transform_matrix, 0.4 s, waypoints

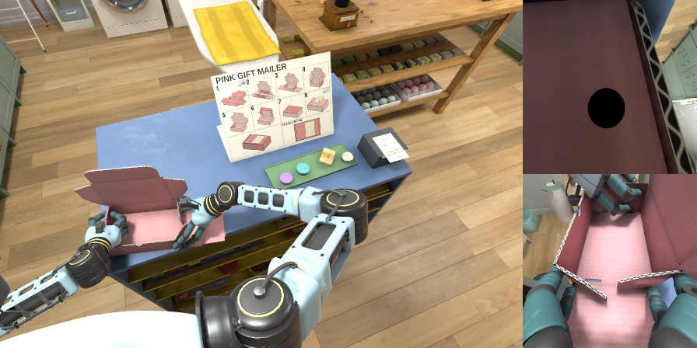R 423 -87 828, 7 76 -65, 100 -9 1, 112, tips 19 -67 130, 19 84 120, -19 62 132, -19 -58 133. L 493 106 836, 83 -3 -55, 13 98 14, 4, tips 18 14 131, 19 -6 127, -19 -1 124, -19 19 132. Base. Camera 26 -212 1627, 53 -17 -83, -27 -96 2
right matrix: 0.051 0.996 0.071 0.423 0.647 -0.087 0.757 -0.087 0.761 0.008 -0.649 0.828; gripper: 0.112; thumb: 0.019 -0.067 0.130; index: 0.019 0.084 0.120; middle: -0.019 0.062 0.132; ring: -0.019 -0.058 0.133
left matrix: -0.538 0.129 0.833 0.493 0.192 0.981 -0.028 0.106 -0.821 0.144 -0.552 0.836; gripper: 0.004; thumb: 0.018 0.014 0.131; index: 0.019 -0.006 0.127; middle: -0.019 -0.001 0.124; ring: -0.019 0.019 0.132
base: 0.000 0.000 0.000

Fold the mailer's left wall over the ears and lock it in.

right matrix: 0.045 0.997 0.056 0.422 0.654 -0.072 0.753 -0.087 0.756 0.003 -0.655 0.823; thumb: 0.019 -0.063 0.131; index: 0.019 0.077 0.124; middle: -0.019 0.057 0.133; ring: -0.019 -0.057 0.134
left matrix: -0.603 0.146 0.784 0.493 0.194 0.980 -0.033 0.107 -0.773 0.132 -0.620 0.835; gripper: 0.000; thumb: 0.018 0.003 0.128; index: 0.019 -0.002 0.126; middle: -0.019 0.010 0.117; ring: -0.019 0.005 0.127
